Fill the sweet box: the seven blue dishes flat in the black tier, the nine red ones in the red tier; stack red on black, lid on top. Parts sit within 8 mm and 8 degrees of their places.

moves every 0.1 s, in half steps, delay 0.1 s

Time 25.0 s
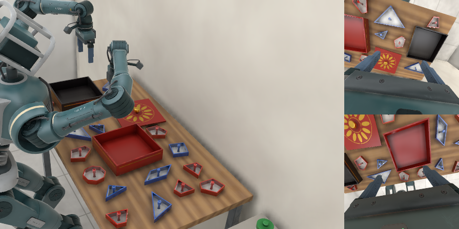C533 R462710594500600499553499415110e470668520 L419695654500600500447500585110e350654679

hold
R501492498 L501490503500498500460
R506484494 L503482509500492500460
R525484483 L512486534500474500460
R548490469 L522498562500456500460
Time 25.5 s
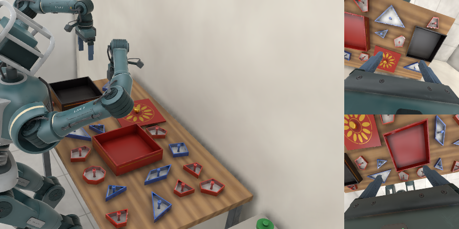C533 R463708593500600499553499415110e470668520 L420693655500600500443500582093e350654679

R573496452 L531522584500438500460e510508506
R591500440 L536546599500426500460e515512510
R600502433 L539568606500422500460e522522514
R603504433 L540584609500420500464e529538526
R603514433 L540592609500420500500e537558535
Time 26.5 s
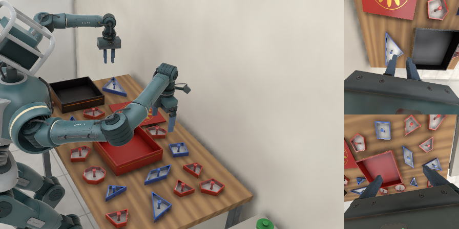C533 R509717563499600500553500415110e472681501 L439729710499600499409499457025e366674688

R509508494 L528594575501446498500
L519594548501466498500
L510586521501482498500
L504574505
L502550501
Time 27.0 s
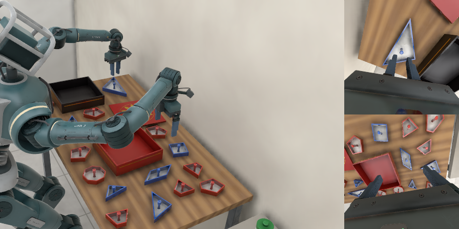C533 R511718562500600500553500415110e472683500 L444754724500600499431499427025e378690689

L503528499
L501510498
hold
hold
hold
L499500502
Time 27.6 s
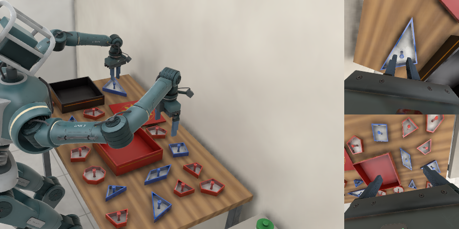C533 R511718562500600500553500415110e472683500 L444759724500600500431500428025e379694689

L496502502
L491512503
L488522504
L492534505
L497538501
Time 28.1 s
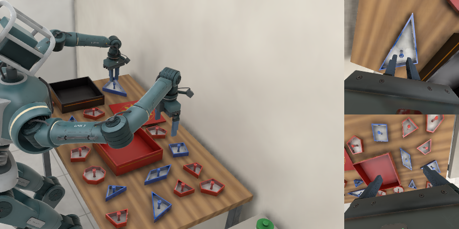C533 R511718562500600500553500415110e472683500 L442763725500600500431500428025e377694690

L500528500
L500516500
R500500500
hold
L500500500500500500475
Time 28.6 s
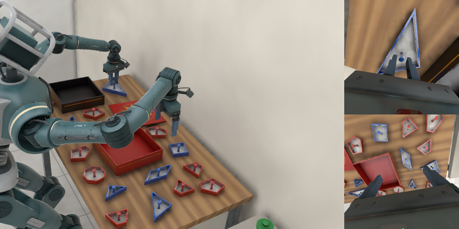C533 R511718562500600500553500415110e472683500 L442768725500600500431500428025e377698691

hold
hold
hold
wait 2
L500490500
L498472499
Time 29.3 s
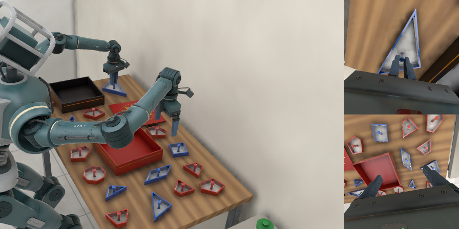C533 R511718562500600500553500415110e472683500 L442768725500600500431500428013e377697691

L491440492
L477416480
L452414464500496500500
L427428446
L408454432500496500500
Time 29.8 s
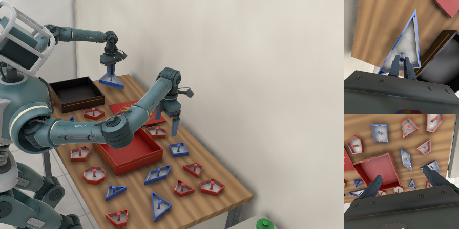C533 R511718562500600500553500415110e472683500 L437752721500600500432500427013e367688693

L403480426500494500500
L410496433499494502500
L424500441499494502500
L451500461
L476500482
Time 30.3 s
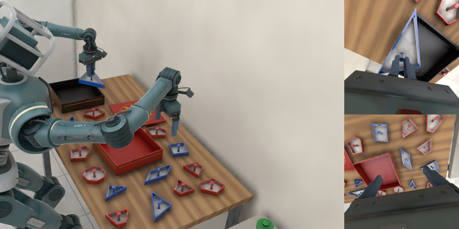C533 R511718562500600500553500415110e472683500 L414746703501600501435501424013e338685696

L492510495
L498518499
L500520500
L500518500
L500510500
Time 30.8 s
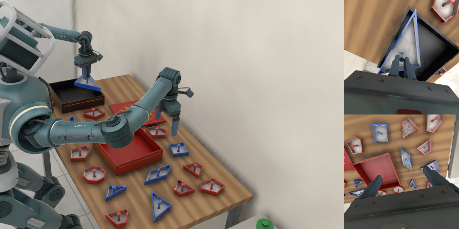C533 R511718562500600500553500415110e472683500 L410749701500600500436500423013e335687697

hold
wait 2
L502500501
L506504502500498500500
L508510503e509512504
L506526502500498500500e508520505
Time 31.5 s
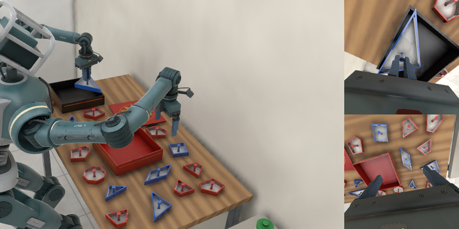C533 R511718562500600500553500415110e472683500 L411751701500600500436500423013e336687697

L502540501
L502548501
L500548500
L500542500
L502532501
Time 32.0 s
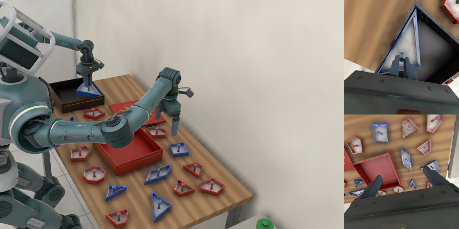C533 R511718562500600500553500415110e472683500 L412762701500600500437500423013e338692698

L503520502
L504512500
L503506499
L503508499
hold
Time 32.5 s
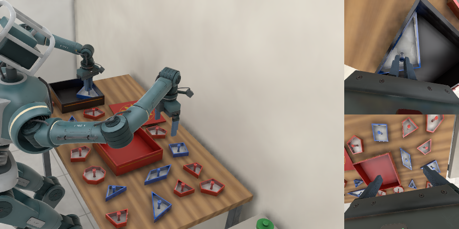C533 R511718562500600500553500415110e472682500 L412767702500600500437500422013e339693698

hold
L503510499500500500513
hold
hold
hold
hold
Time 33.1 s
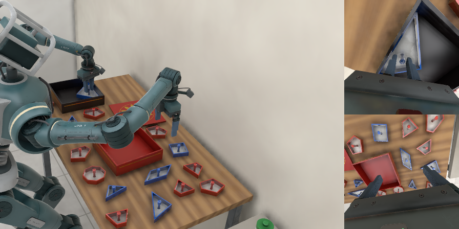C533 R511718562500600500553500415110e472683500 L413768701500600500437500423026e340694699

hold
L500484500
L498466499
L499450487500498500500
L498446466
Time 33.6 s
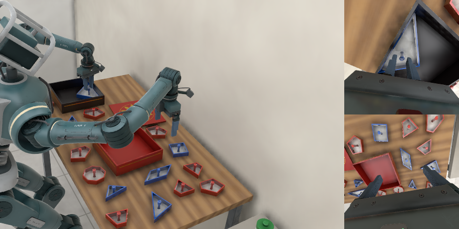C533 R511718562500600500553500415110e472683500 L412763701500600500437500422026e339693698

L499464428500496500500
L496488395500492500500e507484497
L496498374500492500500e519478496
L495500364499492502500e533478497
L494502361499490502500e551476495
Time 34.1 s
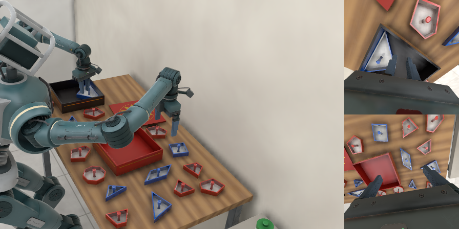C533 R511718562500600500553500415110e472683500 L412757676500600501441501419026e340688697

L494502361497490501500e567470488
L496500362498492499500e581466481
L496500362498492499500e595464471
L495502364497492501500
L495500371497492501500
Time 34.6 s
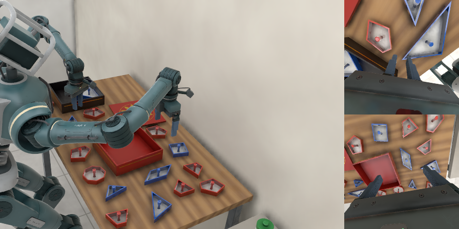C533 R511718562500600500553500415110e472683500 L410757638500600501448501414026e359680693

L497500401497494501500
L501502436497496501500
L501508469
L500514488
L501520498500500500500
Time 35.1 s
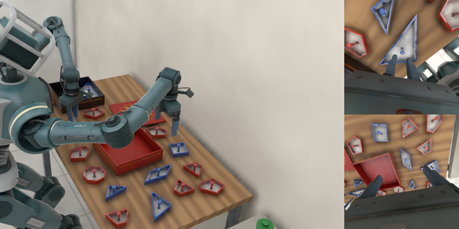C533 R511718562500600500553500415110e472683500 L409758620500600500452499412026e379675683

L500522500
L500514500
hold
hold
L503506499
L503514499
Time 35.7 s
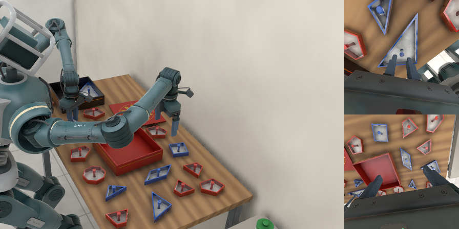C533 R511718562500600500553500415110e472683500 L409761619500600500452500412026e381677683

L501526498
L501534498e515508495
L500528500e512508496
L502516501
L502508501
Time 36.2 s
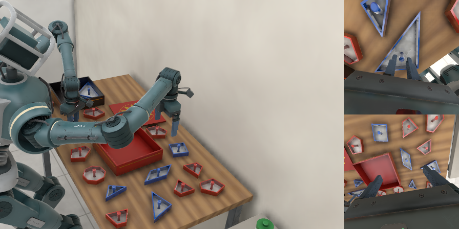C533 R511718562500600500553500415110e472683500 L409768619500600500452499412026e384680682

hold
hold
L500500500500498500474
hold
hold
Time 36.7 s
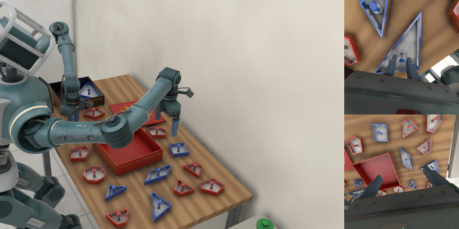C533 R511718562500600500553500415110e472683500 L410769619500600500452500412023e384681682

hold
hold
hold
L499486502500502500500
L497468508500508500500
L499438528500524500500
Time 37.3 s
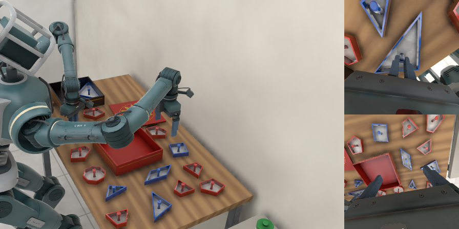C533 R511718562500600500553500415110e472683500 L410768619500600500452499412013e384680682

L496414550500542500500
L494420572500558500500
L493440588500570500500
L494468594500576500500e405524537
L493490596500578500500e419534526
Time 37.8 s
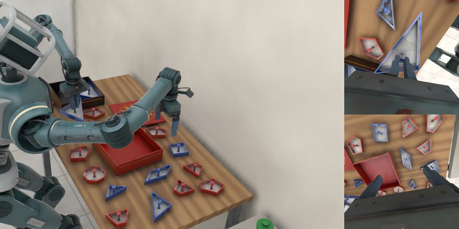C533 R511718562500600500553500415110e472683500 L409749635500600499420500440013e362678692

L493500596502578501500e423536524
L494502594500578500500e433536516
L494500594500578500500e439532511
L494500594502578501500e445528508
L494500587503572499500e457526504
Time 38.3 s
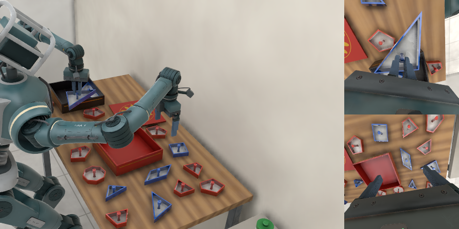C533 R511718562500600500553500415110e472682500 L407748661500600499400500509013e341687697

L496500573501562498500e468520501
L498500548500540500500e481508500
L498500525502522501500
L499508509
L501516503
